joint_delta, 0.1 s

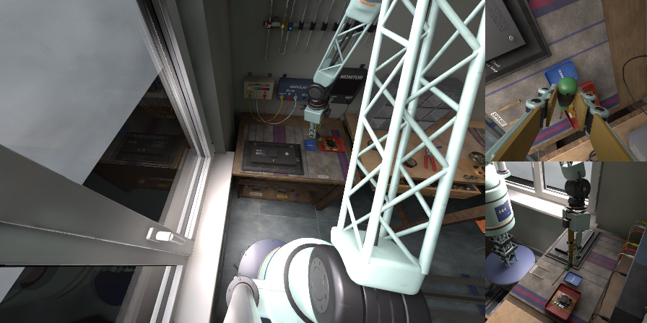R joints 4 46 116 -65 19 -1, 763 -151 161, 14 -31 -94, 84 -47 28, 32. Torso joints 211. Camera 49 217 882, 54 5 -84, 9 -100 0

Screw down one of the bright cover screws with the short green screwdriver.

R545454524578373525468
